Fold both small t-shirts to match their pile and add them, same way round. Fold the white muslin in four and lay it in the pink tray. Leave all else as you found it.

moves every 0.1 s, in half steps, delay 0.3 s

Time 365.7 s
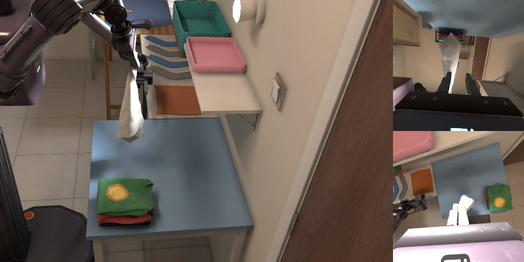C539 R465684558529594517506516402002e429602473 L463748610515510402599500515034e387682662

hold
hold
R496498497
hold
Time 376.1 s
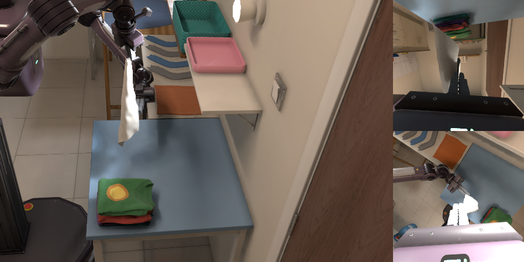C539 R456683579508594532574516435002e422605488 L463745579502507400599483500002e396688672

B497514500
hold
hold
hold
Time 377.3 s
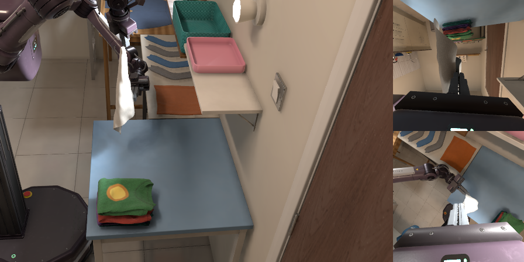C539 R451684593508594532574516435002e417605499 L457745593502507400599483500002e392688684

hold
R497498495498494498500 L495496503506500501500
R495496491499488496500 L493494509512500502500
R494496487497482495500 L489492517518498503500
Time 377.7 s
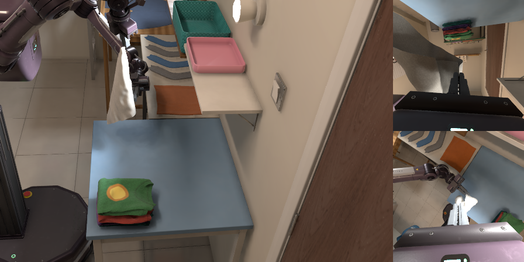C539 R451684593507594532574517435002e417605499 L457745593502507400599483500002e392688684

R495496483495476493500 L485492520524498504500
R495496483495474491500 L484490522528500502500
R493498483493472491500 L484488522528500504500
R493498483493472493500 L487488520528502504500
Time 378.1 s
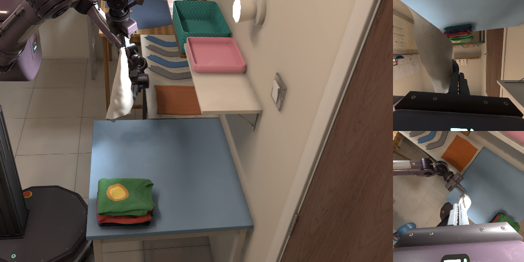C539 R451683591507595531581513443002e416604498 L456744596502517402599485500002e390680688

R493500483495472493500 L488488522528504502500
R491502482495472493500 L490488523528504502500
R491502482495472493500 L491486521528504504500
R488502484495472493500 L491486521528506504500
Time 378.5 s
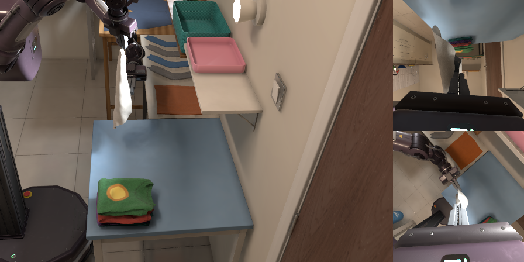C539 R450683588507596528592505461002e413602498 L453742601501537407599488496002e389669692

R488502484495472493500 L491486521526508502500
R488504484495472493500e488490502 L493486519526508502500
R488506486495472493500e489492502 L495486519526508502500
R486506486495472493500e500500500 L497486518524508502500e521458485
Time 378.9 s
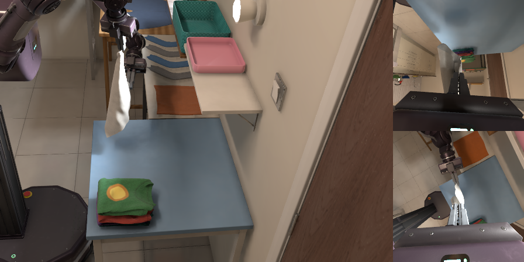C539 R448684585506596526598499481002e411601497 L452739606497555417599491491002e389661693

R484506485495472495500e509508495 L497486518524510502500
R484508487495472495500e508506499 L499486516524510500500
R485510490495472495500e501500504 L501486516522510499500
R483512489495472495500e497496506 L501486516522512499500
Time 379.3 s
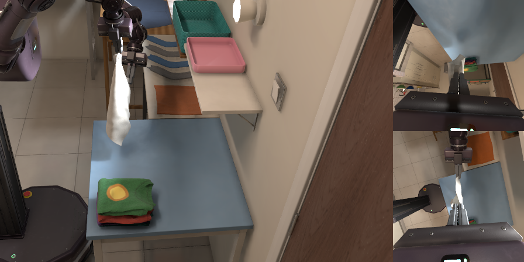C539 R446685582505597523600494503002e410600496 L451736611492570429599495484002e392652691

R481512491495472493500 L503486517522512499500
R483512493495472493500 L504488513523514498500
R481514491497472495500e510504504 L506488511521514497500
R481516493497472495500e516512499 L510488512519516495500
